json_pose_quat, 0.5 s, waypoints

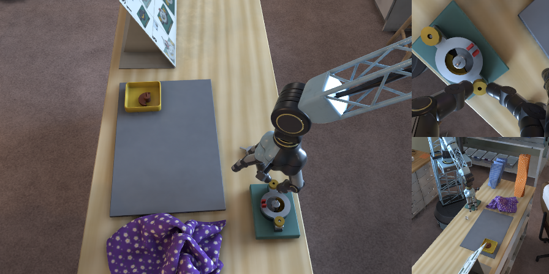R 726 -45 71, 0 0 -100, 99 -12 0, 18, tips 0 -23 175, 30 100 175, 0 18 178, -30 100 175. Camera 583 498 952, 33 -51 -80, -83 -56 2
{"arm": {"position": [0.726, -0.045, 0.071], "rotation": [0.003, -0.748, -0.663, 0.000], "gripper": 0.018, "thumb": [0.000, -0.023, 0.175], "index": [0.030, 0.100, 0.175], "middle": [0.000, 0.018, 0.178], "ring": [-0.030, 0.100, 0.175]}}

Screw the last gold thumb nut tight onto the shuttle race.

{"arm": {"position": [0.725, -0.045, 0.071], "rotation": [0.000, -0.976, -0.220, -0.001], "gripper": 0.003, "thumb": [0.000, -0.015, 0.173], "index": [0.030, 0.099, 0.175], "middle": [0.000, 0.006, 0.173]}}
